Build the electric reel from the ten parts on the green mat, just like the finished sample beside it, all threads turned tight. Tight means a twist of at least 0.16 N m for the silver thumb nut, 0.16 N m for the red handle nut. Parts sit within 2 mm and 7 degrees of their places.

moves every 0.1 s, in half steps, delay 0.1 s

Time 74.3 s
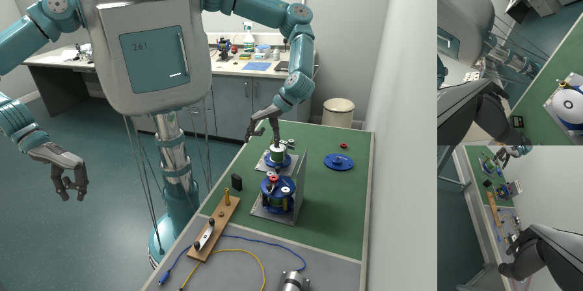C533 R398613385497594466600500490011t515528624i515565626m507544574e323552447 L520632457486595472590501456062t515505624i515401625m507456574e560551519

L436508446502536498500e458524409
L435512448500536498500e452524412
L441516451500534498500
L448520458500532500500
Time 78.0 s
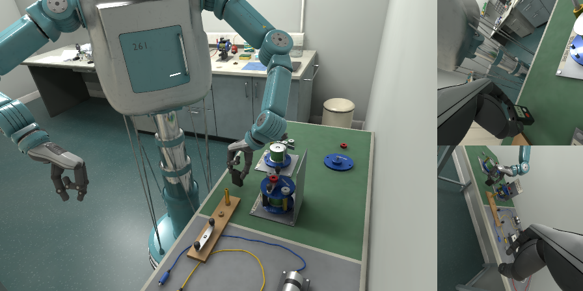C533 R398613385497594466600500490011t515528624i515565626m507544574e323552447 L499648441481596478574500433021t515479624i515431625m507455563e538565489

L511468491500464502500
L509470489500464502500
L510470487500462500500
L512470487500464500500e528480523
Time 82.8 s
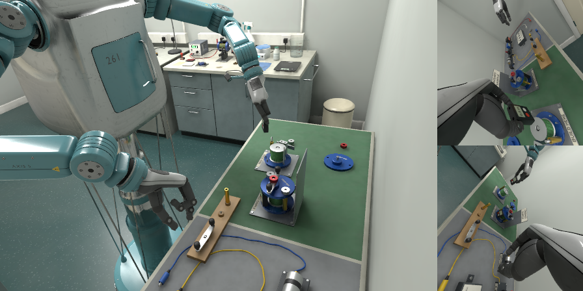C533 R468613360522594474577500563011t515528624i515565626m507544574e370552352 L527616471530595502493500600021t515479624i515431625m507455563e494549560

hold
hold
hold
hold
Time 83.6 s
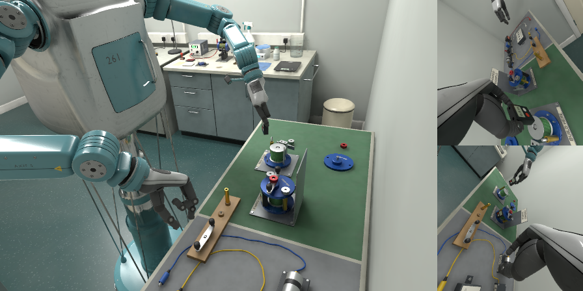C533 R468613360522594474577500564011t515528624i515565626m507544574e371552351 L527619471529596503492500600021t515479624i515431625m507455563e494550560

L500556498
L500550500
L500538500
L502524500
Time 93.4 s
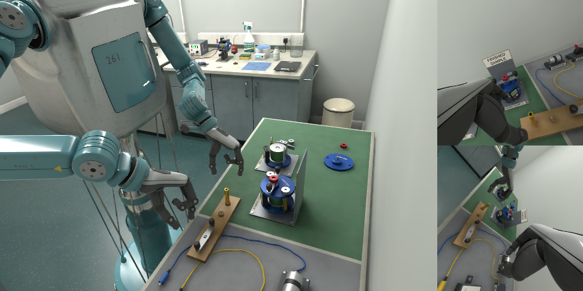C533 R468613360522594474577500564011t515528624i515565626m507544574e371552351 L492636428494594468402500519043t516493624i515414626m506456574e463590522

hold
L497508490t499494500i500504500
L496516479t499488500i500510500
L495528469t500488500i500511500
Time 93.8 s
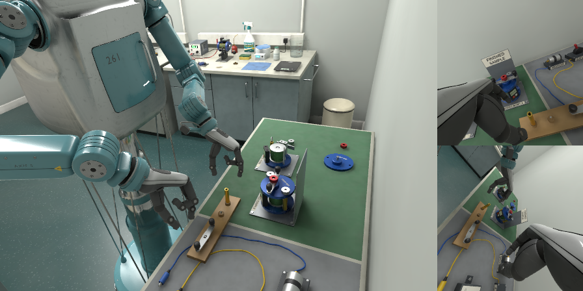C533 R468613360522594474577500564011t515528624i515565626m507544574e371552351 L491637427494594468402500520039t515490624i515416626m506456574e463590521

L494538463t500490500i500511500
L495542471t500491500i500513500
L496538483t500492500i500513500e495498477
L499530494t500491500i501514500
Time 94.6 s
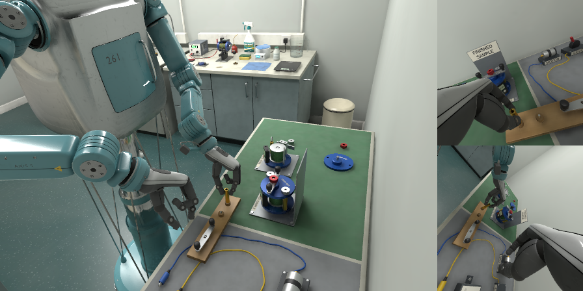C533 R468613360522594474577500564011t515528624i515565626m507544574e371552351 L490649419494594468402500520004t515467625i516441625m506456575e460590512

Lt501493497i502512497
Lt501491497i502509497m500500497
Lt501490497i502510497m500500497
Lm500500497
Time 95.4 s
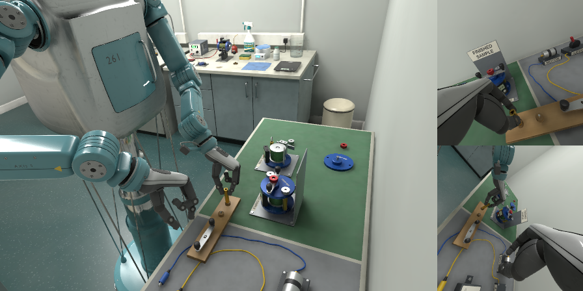C533 R468613360522594474577500564011t515528624i515565626m507544574e371552351 L490649419494594468402500520002t515468624i516445625m506456567e460590512

L500484500t502489497m500500497
L502466502500498500500
L511446509500490500500m500499498
L524434521500484500500
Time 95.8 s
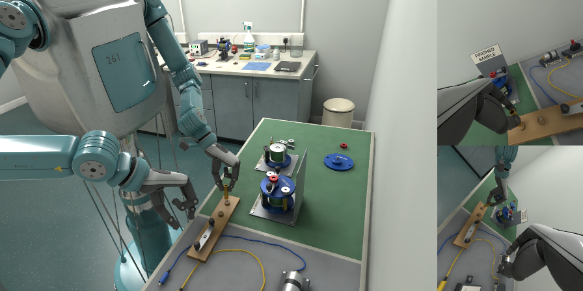C533 R468613360522594474577500564011t515528624i515565626m507544574e371552351 L491644420494594468402500518002t515468624i516445625m506456564e460590513

L544434539500478500500e522494521
L564444556502474500500e529492527
L575454563500472500500e527492529
L579464565500470500500e525492529
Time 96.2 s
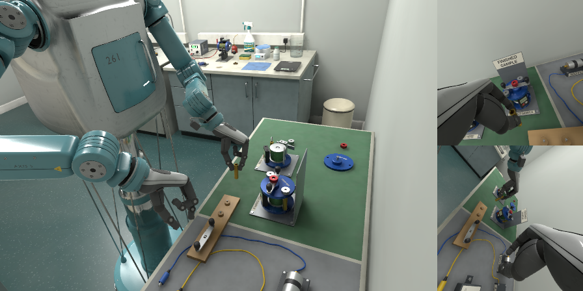C533 R468613360522594474577500564011t515528624i515565626m507544574e371552351 L502631429500595467400500501003t515468624i516445625m506455563e464589517

L579470567500470500500
L581474568502472498500
L583474570502472498500
L583476570500470500500
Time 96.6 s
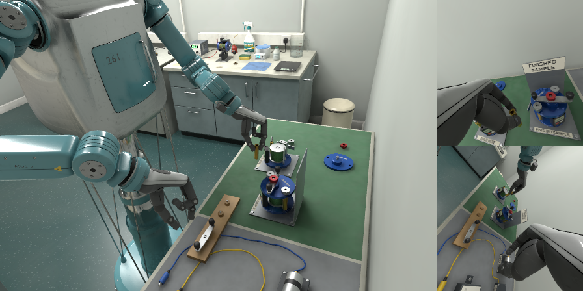C533 R468613360522594474577500564011t515528624i515565626m507544574e371552351 L519625444507595468402500480003t515468624i516445625m506455563e469588524

L583482568500470500500e526484521
L579490567500472500500e526482519
L568506558500476498500e517488512
L553520544500478498500
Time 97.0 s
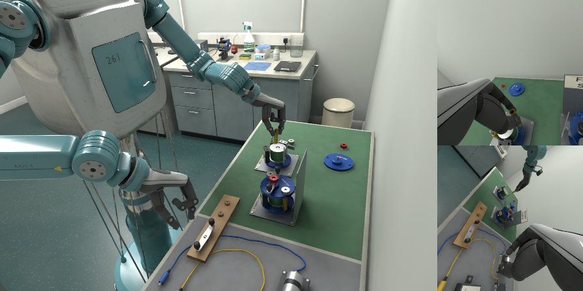C533 R468613360522594474577500564011t515528624i515565626m507544574e371552351 L536621458513594470408500460003t515468624i516445625m506455563e474584528

L529528525500486500500
L509528507500492500500
L500520500
L500510500
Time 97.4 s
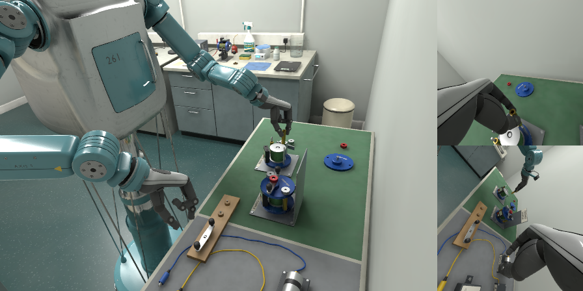C533 R468613360522594474577500564011t515528624i515565626m507544574e371552351 L542627463516594471413500451003t515468624i516445625m506455563e474584528

L500504500
hold
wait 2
L500502500
L502506500500500498500
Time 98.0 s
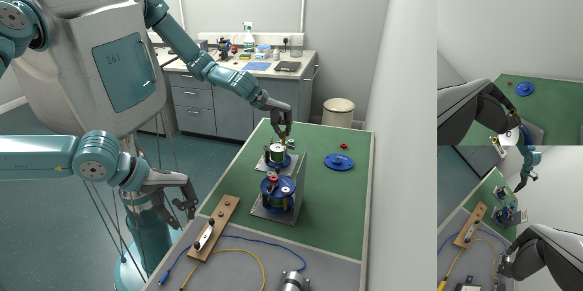C533 R468613360522594474577500564011t515528624i515565626m507544574e371552351 L542628463516594471413500451003t515468624i516445625m506455563e474584528

L502510500500500496500
L502512500501500494500
L502510500
L502508500
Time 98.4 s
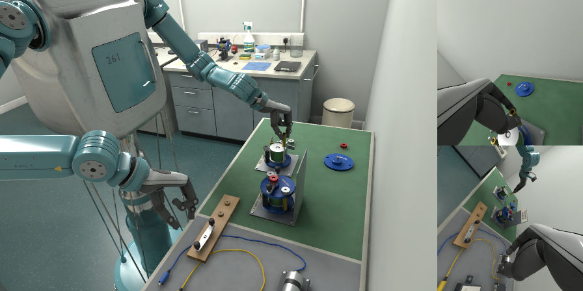C533 R468613360522594474577500564011t515528624i515565626m507544574e371552351 L542630463519594472413503451003t515468624i516445625m506455563e473585527

L502506500
L500506500
L500506500
L500506500
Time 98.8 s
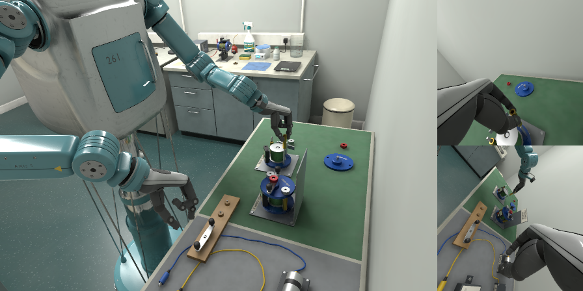C533 R468613360522594474577500564011t515528624i515565626m507544574e371552351 L543631463519594472413503451003t515468624i516445625m506455563e473585527

L500506500
L500506500
L500506500
L500508500
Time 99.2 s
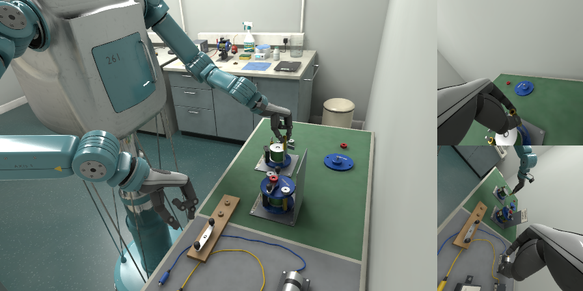C533 R468613360522594474577500564011t515528624i515565626m507544574e371552351 L543633463519594472413503451003t515468624i516445625m506455563e473585527

L500510500
L500512500
L500512500
L500512500
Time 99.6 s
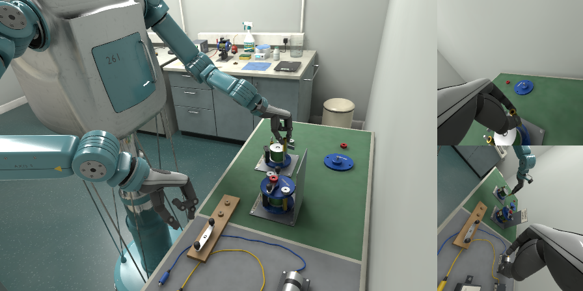C533 R468613360522594474577500564011t515528624i515565626m507544574e371552351 L543635463519594472413503452003t515468624i516445625m506455563e472585527

L500512500
L500510500
L500510500t502489497i502512495
L500512502
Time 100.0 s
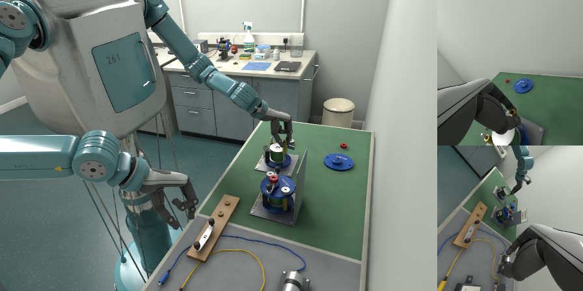C533 R468613360522594474577500564011t515528624i515565626m507544574e371552351 L543637463519594472413503451003t515468624i516445625m506455563e472586526

L500512502
L500510500
L500510500
L500512500
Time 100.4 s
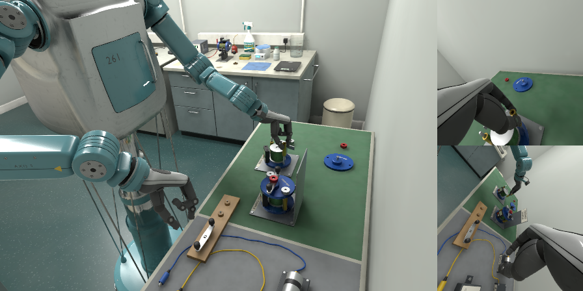C533 R468613360522594474577500564011t515528624i515565626m507544574e371552351 L543639463519594472413503451003t516468624i516446625m506455563e471586526

L500512500
L500510498
L500510500
L500510500
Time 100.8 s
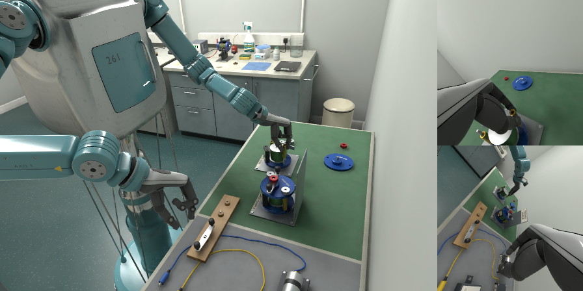C533 R468613360522594474577500564011t515528624i515565626m507544574e371552351 L543642463519594472413503451003t516468624i516446625m506455563e471586525

L498512500
L500512500
L500512500
L500510500
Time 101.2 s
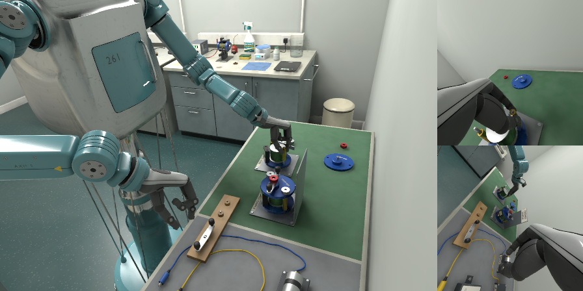C533 R468613360522594474577500564011t515528624i515565626m507544574e371552351 L543644463519594472413503451003t516468624i516446625m506455563e471586524

L500510500
L500510500e504496498
L500510500e506496499
L500512500
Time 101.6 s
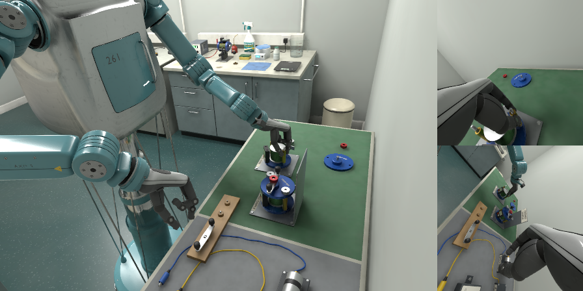C533 R468613360522594474577500564011t515528624i515565626m507544574e371552351 L543647463519594472413503451003t516468624i516446625m506455563e471586523

L500512500
L500508500
L500506500
L500504500
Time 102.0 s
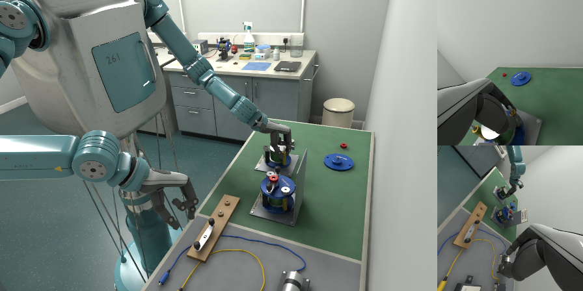C533 R468613360522594474577500564011t515528624i515565626m507544574e371552351 L543649463519594472413503451003t516468624i516446625m506455563e471586523

L500504500
hold
hold
L500500500t501492498i501508497
L500498500t500497499i500503499
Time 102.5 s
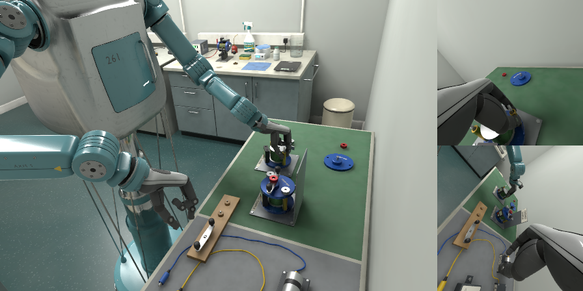C533 R468613360522594474577500564011t515528624i515565626m507544574e371552351 L543649463519594472413503451003t516468624i516446625m506455563e471586523

L500494500t500501500i500499500
L500488500t500501500i500499500
L500480500t500502500i500498500
L500474500i500498500
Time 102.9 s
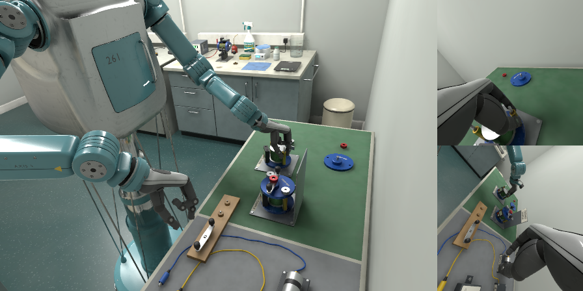C533 R468613360522594474577500564011t515528624i515565626m507544574e371552351 L543648463519594472413503452006t516470624i516444625m506455563e471586523

L500470500t500504500i499494500m500500502
L500470500t500503500i499492500m500499504
L500476500t500501500m500501506
L500484500t500498500m500501504
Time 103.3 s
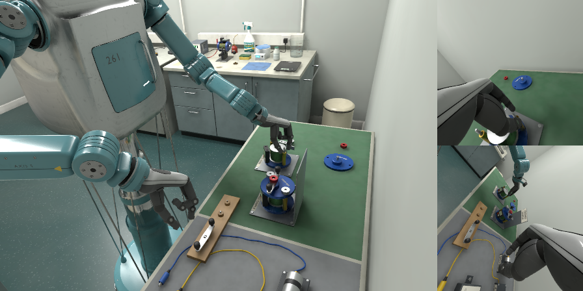C533 R468613360522594474577500564011t515528624i515565626m507544574e371552351 L543642463519594472413503451012t515473624i516439625m506455565e471586525

L500492500t500498500i500498500m500502505
Lm500501504
Lm500501504
Lm500500502
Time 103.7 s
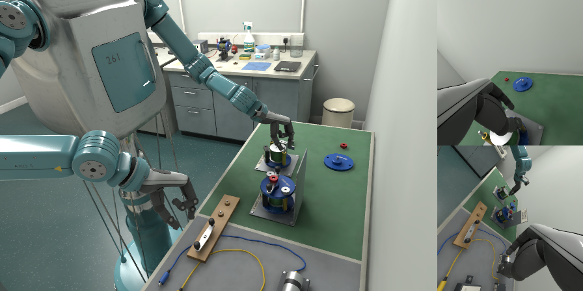C533 R468613360522594474577500564011t515528624i515565626m507544574e371552351 L543640463519594472413503451011t516472624i516435625m506457571e472586526

R500500498500502500500 L500498500m500500502
R502498486500508500500 L500490500502504500500
R503496470500518500500 L500480500504508500500
R503494454500526500500 L500476502506518503500
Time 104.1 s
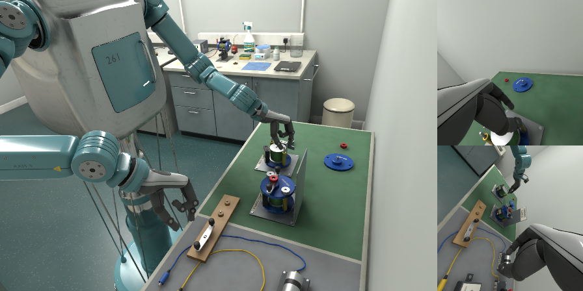C533 R468613358521594473580500560011t515528624i515565626m507544574e371552351 L543638463518594472412504453011t516472624i516435625m506457574e472586526

R504492444500532500500 L500476504507528505500
R507492440500534500500 L501476508509534505500
R507494440500536500500 L499474508511534505500
R507494438500536500500 L499476510512534503500e524478539
